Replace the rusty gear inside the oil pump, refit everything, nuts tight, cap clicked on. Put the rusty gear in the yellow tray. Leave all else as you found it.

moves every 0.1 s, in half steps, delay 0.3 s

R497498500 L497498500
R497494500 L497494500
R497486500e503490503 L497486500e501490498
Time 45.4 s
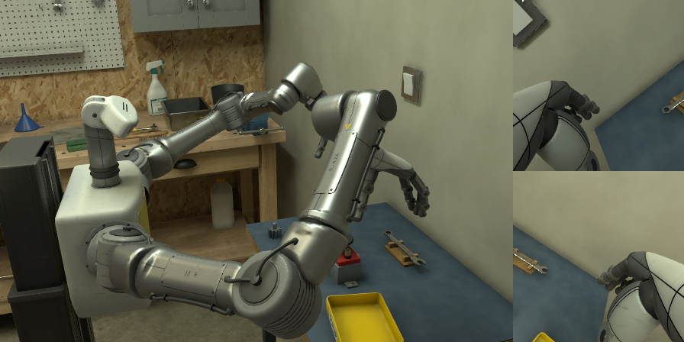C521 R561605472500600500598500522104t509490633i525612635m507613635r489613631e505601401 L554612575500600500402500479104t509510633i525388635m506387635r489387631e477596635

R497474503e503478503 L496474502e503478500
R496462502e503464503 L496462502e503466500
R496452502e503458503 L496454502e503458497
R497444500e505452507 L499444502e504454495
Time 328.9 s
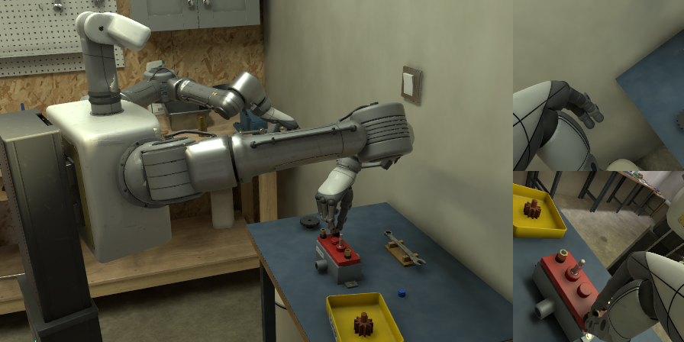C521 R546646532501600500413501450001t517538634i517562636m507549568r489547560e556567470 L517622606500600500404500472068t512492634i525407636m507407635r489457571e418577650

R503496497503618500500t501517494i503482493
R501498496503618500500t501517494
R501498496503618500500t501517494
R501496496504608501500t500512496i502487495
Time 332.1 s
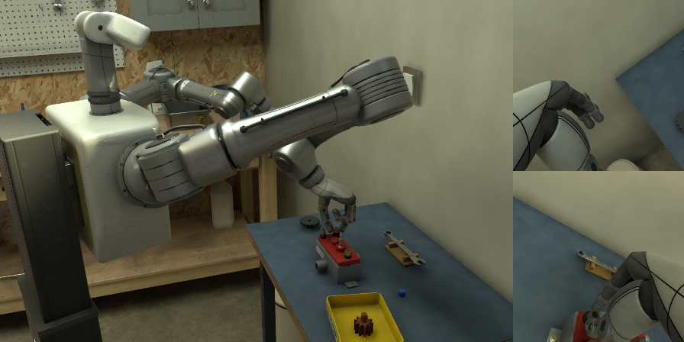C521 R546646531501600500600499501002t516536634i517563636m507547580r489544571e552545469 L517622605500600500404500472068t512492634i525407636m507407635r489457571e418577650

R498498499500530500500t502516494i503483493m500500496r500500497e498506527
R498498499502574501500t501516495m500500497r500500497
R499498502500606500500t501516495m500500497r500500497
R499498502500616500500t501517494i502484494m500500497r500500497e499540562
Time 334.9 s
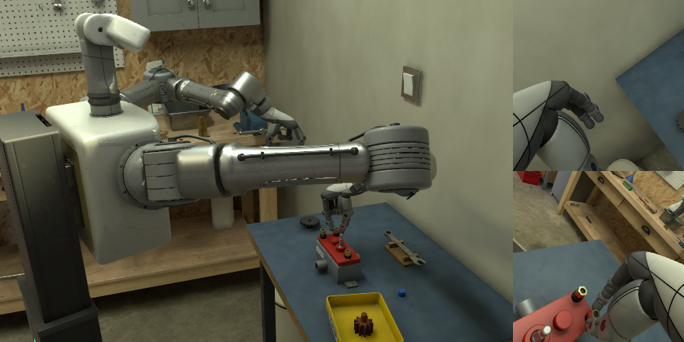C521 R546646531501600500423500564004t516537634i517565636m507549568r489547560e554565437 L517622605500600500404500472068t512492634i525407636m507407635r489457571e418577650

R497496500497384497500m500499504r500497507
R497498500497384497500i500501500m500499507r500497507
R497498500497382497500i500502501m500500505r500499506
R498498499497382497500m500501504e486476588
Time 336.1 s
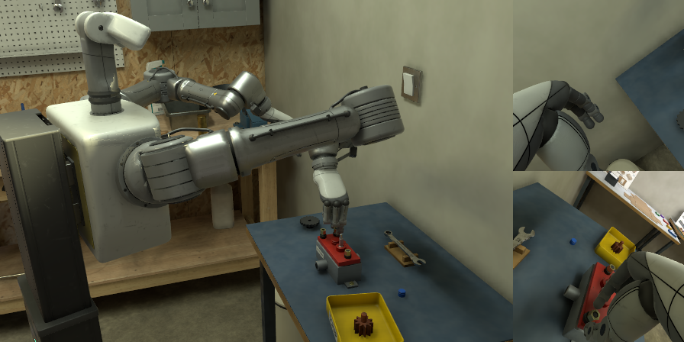C521 R546646531499600501534501406010t516532634i517570635m507547579r489543571e553557483 L517622606500600500404500472068t512492634i525407636m507407635r489457571e418577650

R498496499501384498500t500503500i500497500e498458453
R498496496500384500500t501504500i500496500
R498496496500414500500i500496500
R498498496501458498500t500503500i500495500
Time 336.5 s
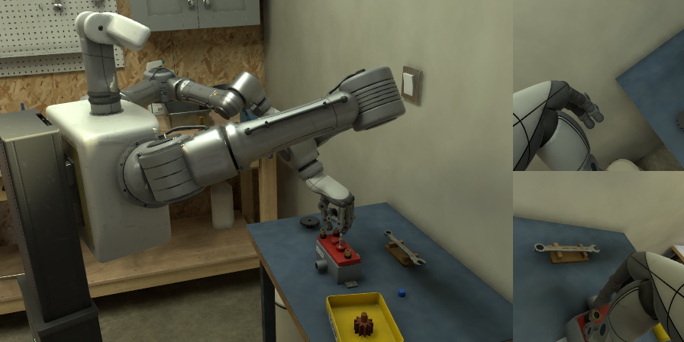C521 R546646532500600500593500463010t516532634i517570635m507547580r489543571e552549476 L517622606500600500404500472068t512492634i525407636m507407635r489457571e418577650

Rt500503500i500495500
Rt500503500i500495500
Rt500501500i500498500
Rt500507498i501493497m500500499r500500499
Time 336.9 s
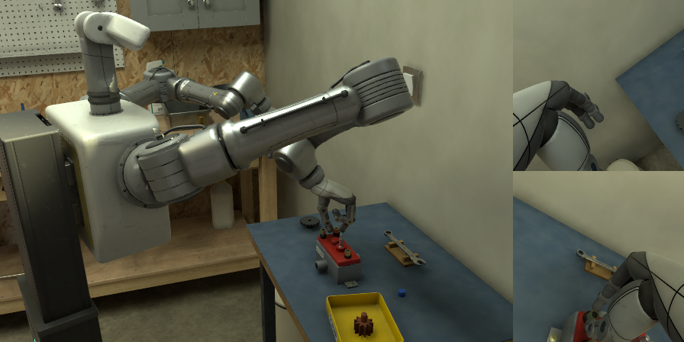C521 R546646531501600500600499502003t516536634i517564636m507547580r489543571e552545468 L517622605500600500404500472068t512492634i525407636m507407635r489457571e418577650

R498498499500512500500t501514495i502487494m500500496r500500497
R498498499500552500500t502516494i503484493
R498498499500592500500t501516494m500500497r500500497e499526562
R497498500500612500500t501516495m500500497r500500497
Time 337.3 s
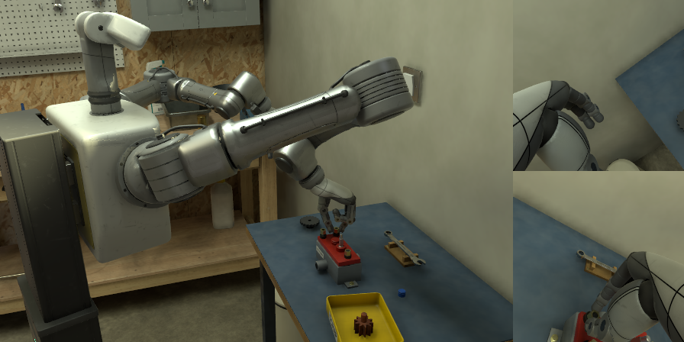C521 R546646531500600500600500499001t516537634i517562635m507547579r489544570e552546469 L517622606500600500404500472068t512492634i525407636m507407635r489457571e418577650

R499498502500618500500t501516495i502485495m500500497r500500497
R498498499500618500500t501516495m500500497r500500497
R498498499500616500500t501516495m500500497r500501497
R500498500502616501500t501516495m500500497r500501497e505542512
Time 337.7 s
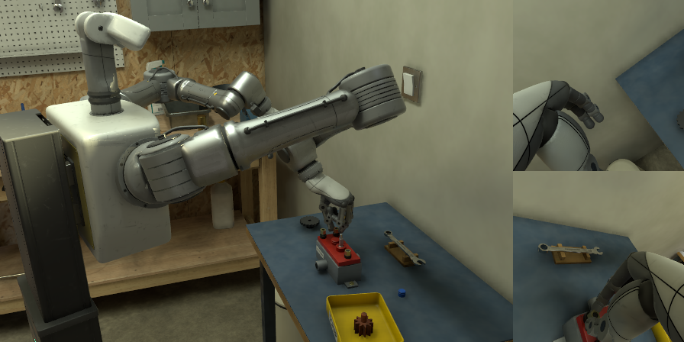C521 R546646531500600500580500441000t517538634i517562635m507547575r489544566e552550478 L517622606500600500404500472068t512492634i525407636m507407635r489457571e418577650

R501498498502618501500t501516495m500500497r500501497
R500498497502618501500t501515495i503484494m500500497r500501498
R500498497502618501500t501515495m500501497
R501498498502618501500t501515495r500502499
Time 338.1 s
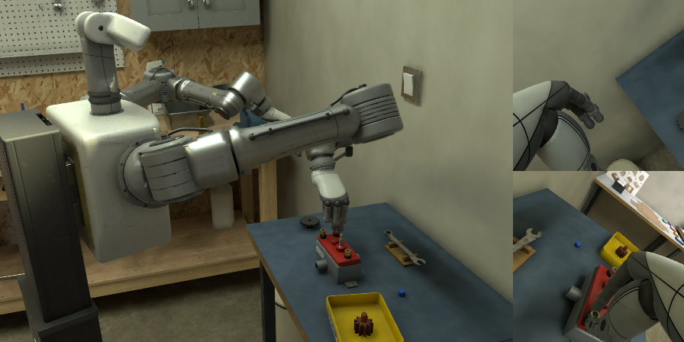C521 R546646531500600500510500400000t517538634i517562635m507548571r489545562e553559483 L517622606500600500404500472068t512492634i525407636m507407635r489457571e418577650

R501498498502616501500t501515495
R500498497503618500500t501515495e511520431
R500498497503618500500t501515495
R501498496502618501500t501515495
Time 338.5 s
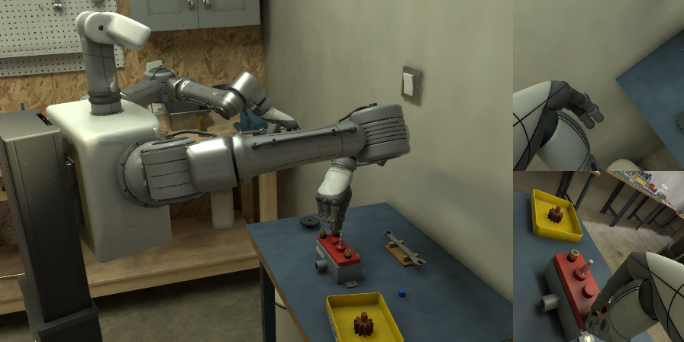C521 R546646532500600500433500426001t517538634i518562636m507549568r489546561e555567476 L517622606500600500404500472068t512492634i525407636m507407635r489457571e418577650

R501498496502618501500t501515495
R500498497503618500500t501515495
R500498497503618500500t501515495
R500498497503618500500t501515495e481472405
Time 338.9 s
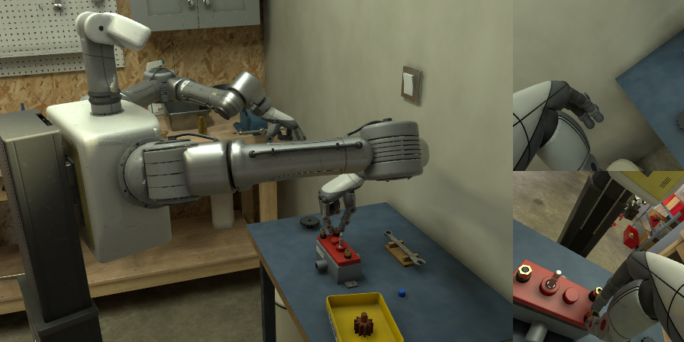C521 R546646532501600499401501511001t517538634i518562635m507549568r489547560e557570454 L517622606500600500404500472068t512492634i525407636m507407635r489457571e418577650

R500498497504608501500t501511496i501489496
R498496496504566501500t500503499i500497499
R498496496503514500500t500499500i500501500
R498498499501454498500
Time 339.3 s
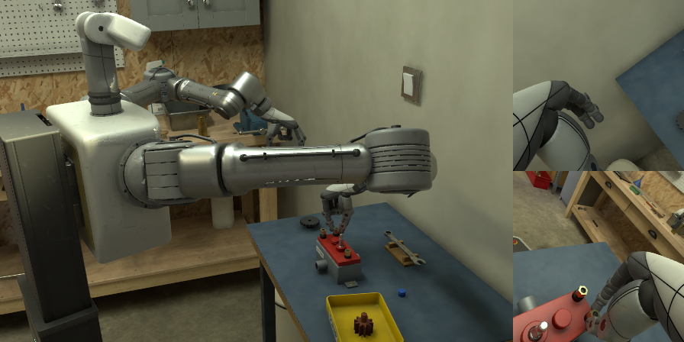C521 R546646532500600499440501580001t517538634i517562635m507549568r489547560e553564435 L517622605500600500404500472068t512492634i525407636m507407635r489457571e418577650

R498500499500408500500t500499500i501500500
R500500500500386500500t500499500
R499498502500382500500t500496500i500502499
R497498500498382499500t499495500i499504499m500500502r500498504e511508617
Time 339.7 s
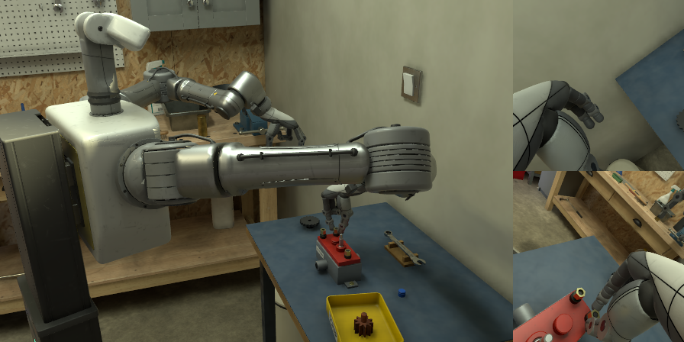C521 R546646531500600500423500564004t516537634i517565636m507549568r489547560e555567439 L517622605500600500404500472068t512492634i525407636m507407635r489457571e418577650

R497498500497384497500i498504499m500499508r500499505
R497496500497384497500i499502500m500499505r500499506
R498498499497382497500m500497505r500499506
R498498499497382497500m500498504
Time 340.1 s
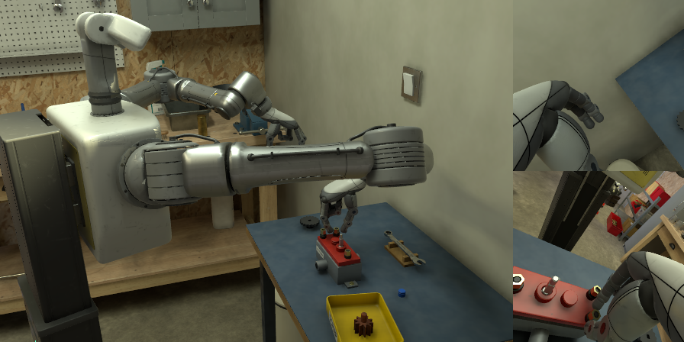C521 R546646531500600501401500486009t516532634i517568635m507548571r489545564e557570459 L517622606500600500404500472068t512492634i525407636m507407635r489457571e418577650

R498498499497382497500m500499504r500499504e485472579
R498498499498382499500r500499502
R498498499500382497500m500501502
R498498499498384496500
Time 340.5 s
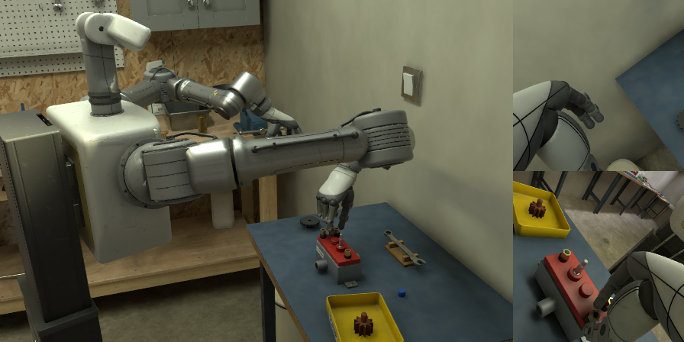C521 R546646531500600501435500424009t515532634i517570635m507545576r489544569e556568473 L517622606500600500404500472068t512492634i525407636m507407635r489457571e418577650

R500496497498384496500m500501502
R500496497500382497500
R498498499500382497500e492456494
R498498499498382499500
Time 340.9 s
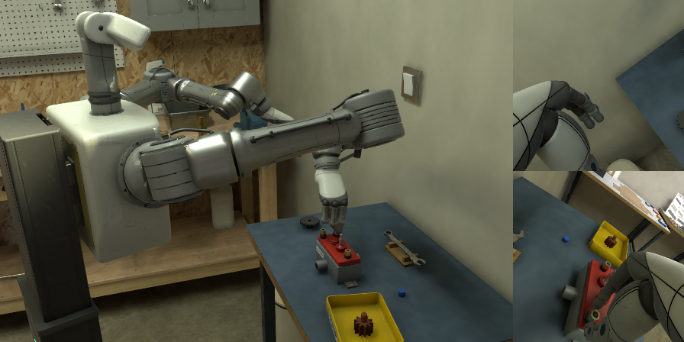C521 R546646531500600500523500403010t515532634i517570635m507546579r489544571e553559482 L517622606500600500404500472068t512492634i525407636m507407635r489457571e418577650

R498498499498384499500t500501500i500499500
R500498497501384498500t500504500i500496500
R500498497501396498500i500496500e500466435
R498496496500436500500t500504500i500495500
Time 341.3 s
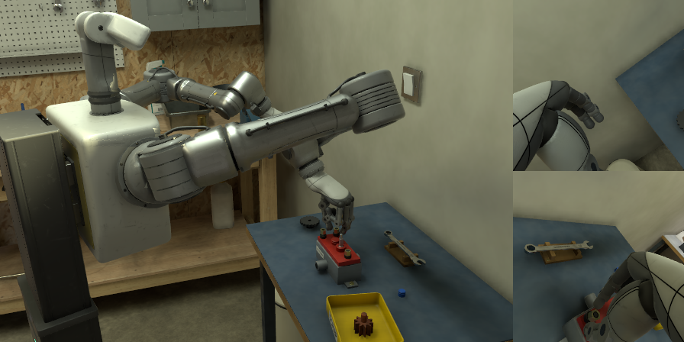C521 R546646532500600500583500445010t515532634i517570635m507547580r489544571e552553480 L517622606500600500404500472068t512492634i525407636m507407635r489457571e418577650

R497496497500476500500t501503500i501495500
Rt501503500i501495500
Rt501504500i500500499
Rt500503499i500495498
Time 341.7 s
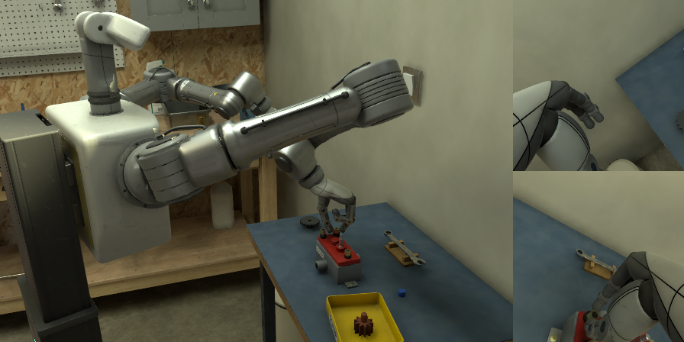C521 R546646531500600499600500501003t516536634i517565636m507547580r489544571e552546469 L517621605500600500404500472068t512492634i525407636m507407635r489457571e418577650

Rt501509497i502489497m500500497r500500498
R500498497502530501500t502520492i504479492r500500497
R500500500502574501500t503531486i506469485m500500496r500500497
R500500500500606500500t504534484i506467482m500500497r500500497
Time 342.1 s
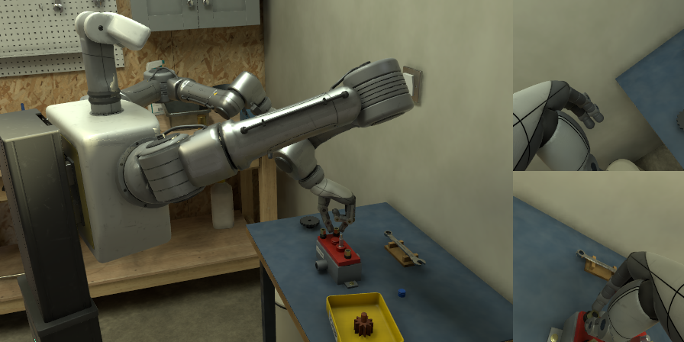C521 R546646531500600500600500501001t516538634i517563635m507547579r489544571e552546468 L517622606500600500404500472068t512492634i525407636m507407635r489457571e418577650

R499498502500616500500t504534483m500500497r500500497
R498498499500618500500t504534484m500500497r500500497e499542551
R498498499500616500500t504534484m500500497r500501497
R500498500500604500500t504534484m500500497r500501497
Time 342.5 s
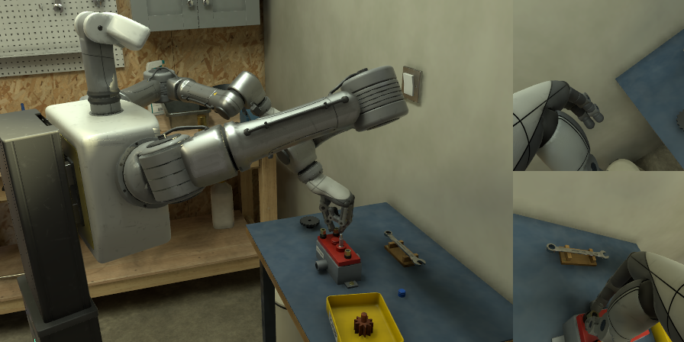C521 R546646531500600501580500440000t517539634i517561635m507547575r489544566e552552479 L517622606500600500404500472068t512492634i525407636m507407635r489457571e418577650

R500498500500586500500t504534483m500500497r500501497e504530508
R498498499500574500500t504534483m500500497e498506512
R500498500500570500500t504534484m500501497r500501498
R501498498502568501500t504534484
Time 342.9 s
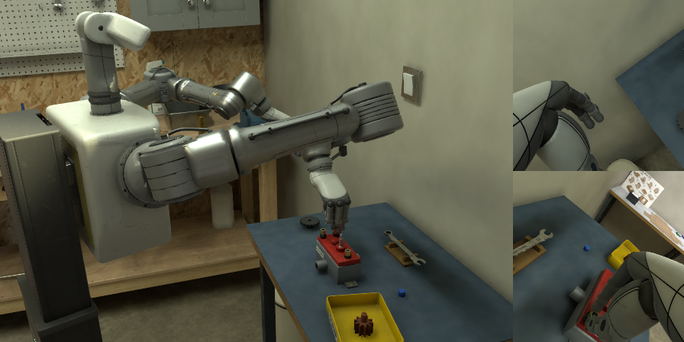C521 R546646531500600500519500402000t517539634i517561635m507547571r489545562e553559483 L517622606500600500404500472068t512492634i525407636m507407635r489457571e418577650

R501498498502568501500t504533484m500501499r500502499
R501498498503568500500t504534484
R501498498503568500500t504534484
R500498497502568501500t504534484e508514472
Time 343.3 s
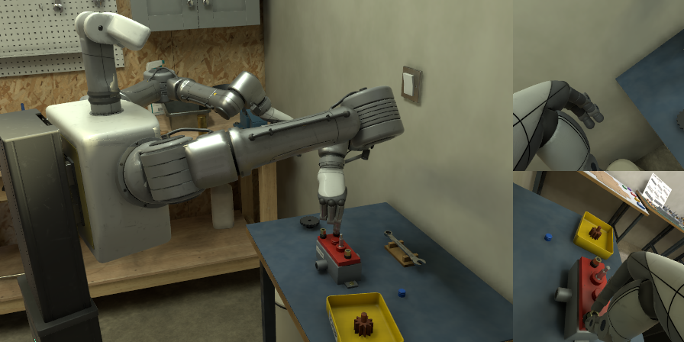C521 R546646531500600500477500403000t517539634i517561635m507548568r489546561e553561483 L517622606500600500404500472068t512492634i525407636m507407635r489457571e418577650

R501498498500570500500t504534484
R501498498500570500500t504534484
R500498497503568500500t504534484
R500498497503568500500t504534484e508522447
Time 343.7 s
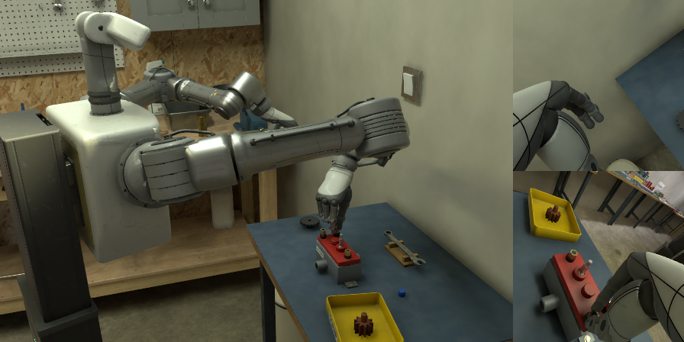C521 R546646531500600500434500425000t517539634i517561635m507548568r489547560e555564477 L517622606500600500404500472068t512492634i525407636m507407635r489457571e418577650

R500498497503570500500t504534483
R501498498502570501500t504534483
R500498497502570501500t504534483
R500498497503570500500t504534484
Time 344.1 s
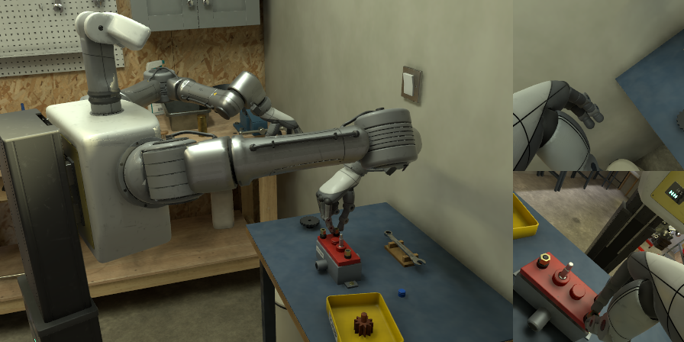C521 R546646532501600500407500464000t517538634i518561635m507548568r489547560e556567468 L517622606500600500404500472068t512492634i525407636m507407635r489457571e418577650

R501498496503570500500t504535483
R500498500503570500500t504535483i506468483
R498498506500478500500t504531485
Rt502525487i505472484
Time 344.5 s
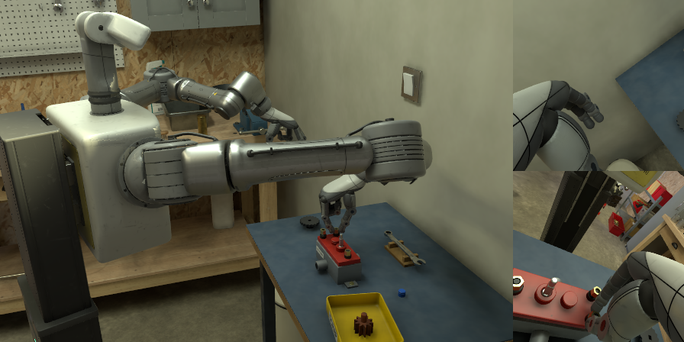C521 R546646530500600499402500519000t517542633i518559634m507548568r489547560e557568451 L517621605500600500404500472068t512492634i525407636m507407635r489457571e418577650

Rt502525487
Rt503525487
Rt502525488
R498500512t502525487
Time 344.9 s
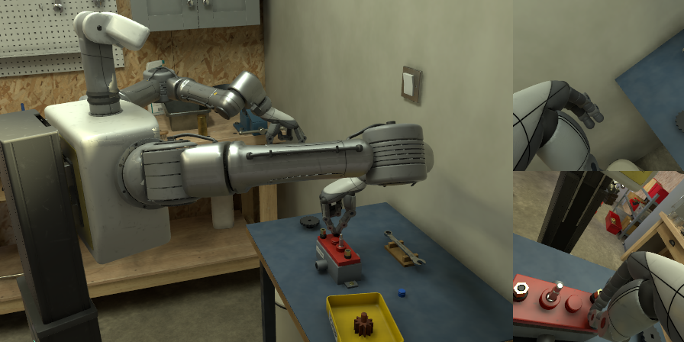C521 R546646529500600498400500509000t518547631i519557634m507548568r489547560e557569453 L517622605500600500404500472068t512492634i525407636m507407635r489457571e418577649

R497498503500500500500t502525487
Rt502525487i505470483
Rt502525487
Rt502525487
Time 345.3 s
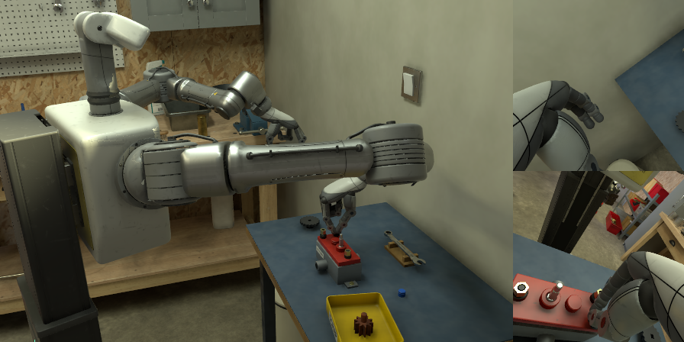C521 R546646529500600499400500510000t518547631i519557634m507548568r489547560e557569453 L517621605500600500404500472068t512492634i525407636m507407635r489457571e418577650

R497498500500500500500t503525487
Rt503526487
Rt505525487
Rt505524486i505471483
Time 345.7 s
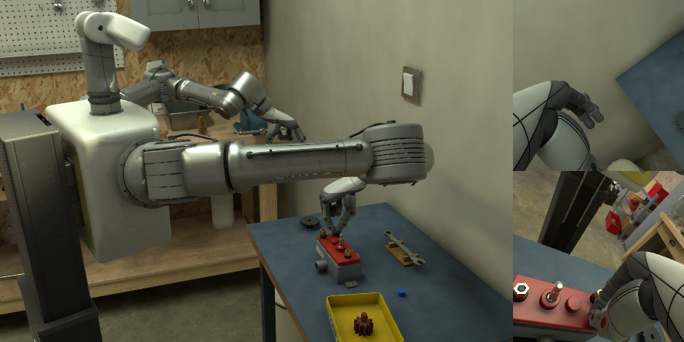C521 R546646529500600498400500510000t518547631i519556634m507548568r489547560e557569453 L517622605500600500404500472068t512492634i525407636m507407635r489457571e418577650

Ri506472483
R498498499500500500500t505523486i506473484
hold
Rt505522486i506475485
Ri506476485
R496500502t505520487i506478486r500499500
R498500509501500498500t502509494i503490495m499500502r500498503
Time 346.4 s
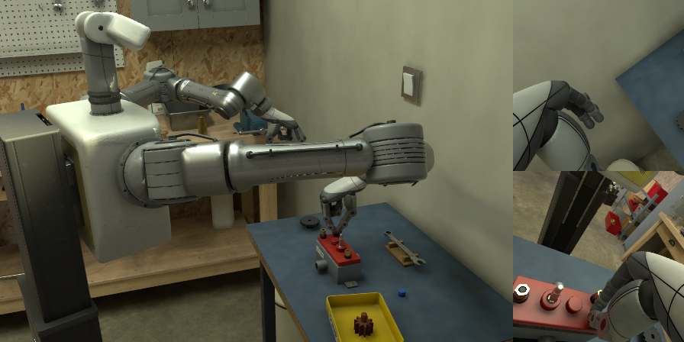C521 R546646529499600498401499510000t518546630i518555633m507548568r489547560e557569453 L517622606500600500404500472068t512492634i525407636m507407635r489457571e418577650

R498502514503498497500t499491501i500510503m499499504r500497507
Rt497481503i498521505m499499510r500499508
Rt497481503i497523505m500499509r500499506
Rt498489502i498517503m500500507r500499505
R496496499t499498502i497511502r500499503
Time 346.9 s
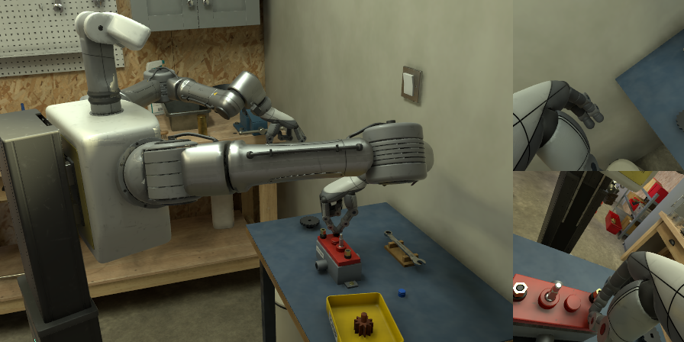C521 R546646530500600498400500510000t518543629i520555632m507548570r489545564e557569454 L517621605500600500404500472068t512492634i525407636m507407635r489457571e418577650

R495484496t500502501
R494470495500494500500t500503501i498504500
R493458496500476500500i499500499
R493458499500452500500t500502500i500498498
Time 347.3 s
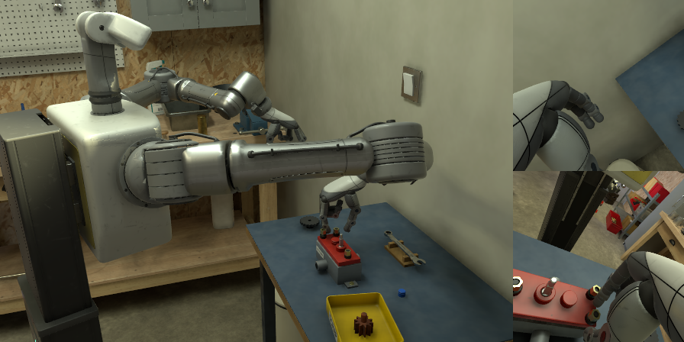C521 R546646531500600499400500509019t515526632i517574637m507547580r489543571e557569454 L517622606500600500404500472068t512492634i525407636m507407635r489457571e418577650

R493474499500426500500i500499500
R490490499500408500500t500502501i500501501
R488496498497400500500i500501501
R488494498497400500500i501500500e491486576
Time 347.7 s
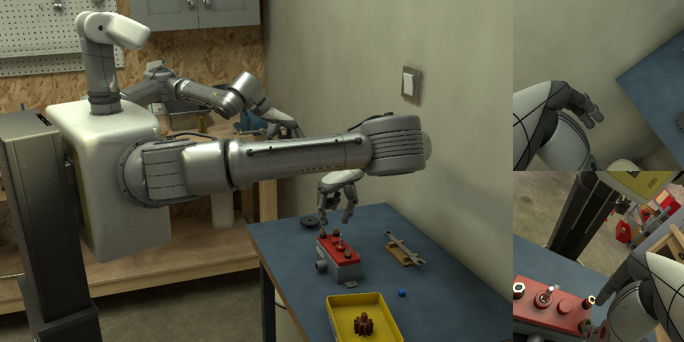C521 R545638531501600500401501486016t515529633i515575636m507547580r489543571e557565460 L517621605500600500404500472068t512492634i525407636m507407635r489457571e418577650

R488496495497400500500t500501500e488480566
R487496497498400499500e484464562
R487496497498400499500e480450554
R490494497498400499500e477442549
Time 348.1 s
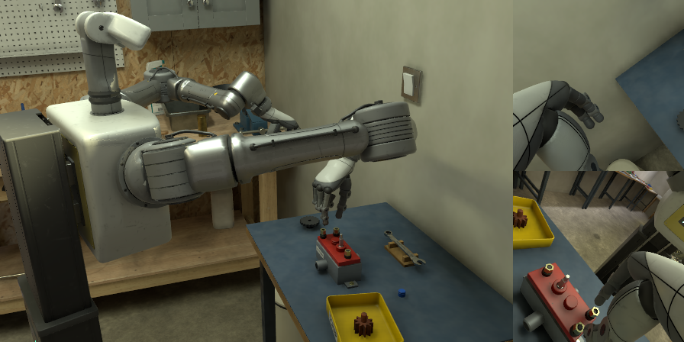C521 R543637530500600500427500432015t515531634i516577637m507547580r489543571e556563471 L517622606500600500404500472068t512492634i525407636m507407635r489457571e418577650

R488494495497400500500e476440537
R488496495497400500500e481448523
R488496495500400500500e484462513
R490496497500402500500e490466497
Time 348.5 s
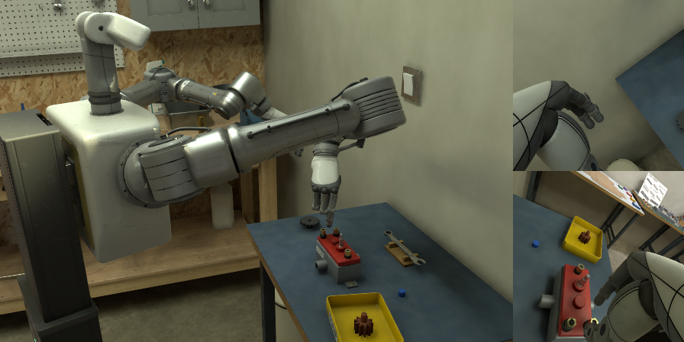C521 R541637530500600500499500400015t515531634i517576637m507547580r489543571e551550482 L517622606500600500404500472068t512492634i525407636m507407635r489457571e418577650

R491494495500402500500e492468485
R490496494500404500500t500501500
R488494495500410500500
R490496497500424500500e504492461
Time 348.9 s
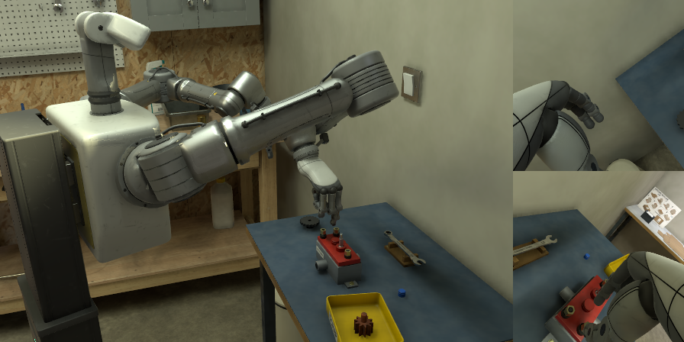C521 R539636530500600500558500419015t515531634i517576637m507547580r489543571e549544483 L517622606500600500404500472068t512492634i525407636m507407635r489457571e418577650

R494496498500446500500e507498464
R495498496500466500500
hold
hold
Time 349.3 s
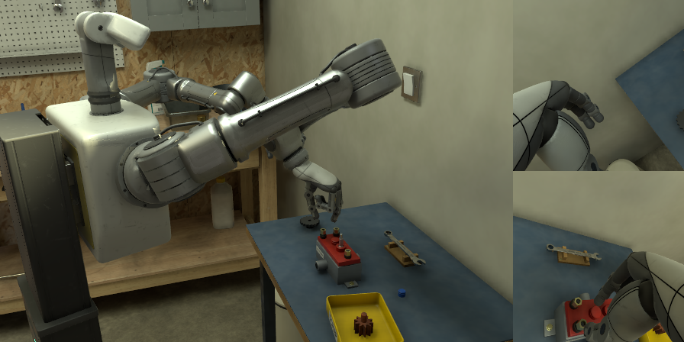C521 R537636529500600499597500475014t515532634i517576637m507547580r489543571e549539474 L517621606500600500404500472068t512492634i525407636m507407635r489457571e418576650

R498510499500496500500
R501524498502492501500
R501536498502492501500
R501540496502494501500
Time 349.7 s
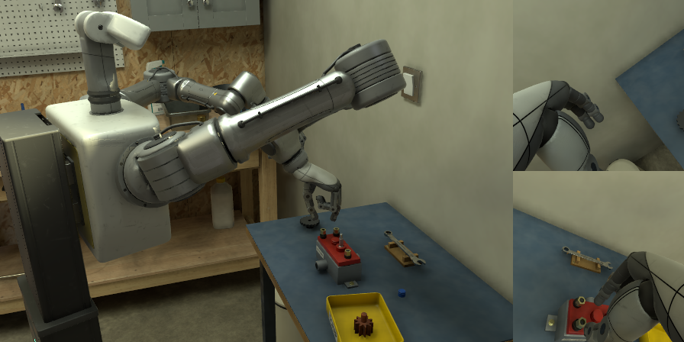C521 R537636529500600499599500485014t515532634i517576637m507547580r489543571e549538473 L517622606500600500404500472068t512492634i525407636m507407635r489457571e418576650

R500534497
R497524497501498498500t500501500i500497500
R498512499t500504500i500494500
R498504499i500494500
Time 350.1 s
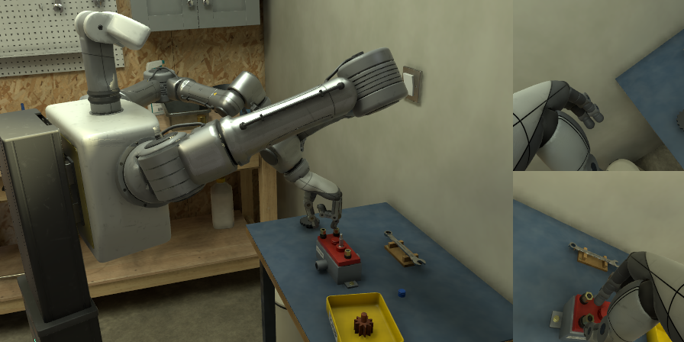C521 R537643529499600500600501491014t515532634i517576637m507547580r489543571e551544473 L517622606500600500404500472068t512492634i525407636m507407635r489457571e418576650

Rt501504500i501494500
Rt501504500i501494500
Ri501495500
Rt500499500i500493500
